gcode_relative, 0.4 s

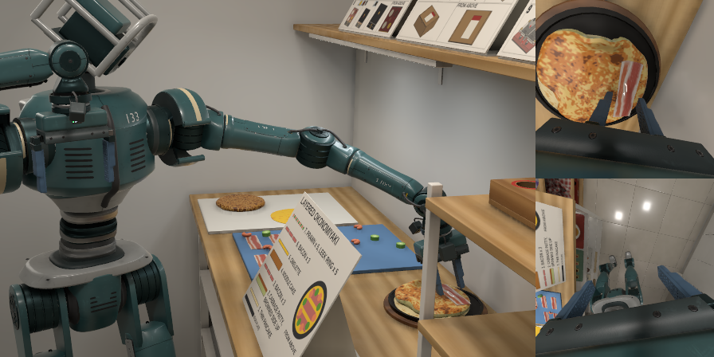R 323 -141 398, 0 0 -100, 0 -100 0, 110. L 500 661 60, 19 19 -96, 39 89 25, 42. Base. Camera 1476 -552 711, -79 56 -25, 58 81 0

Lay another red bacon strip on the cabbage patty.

T2 G91 G1 X-64.0 Y-7.6 Z21.9 A-1.0 B1.4 C-0.1 S42.0
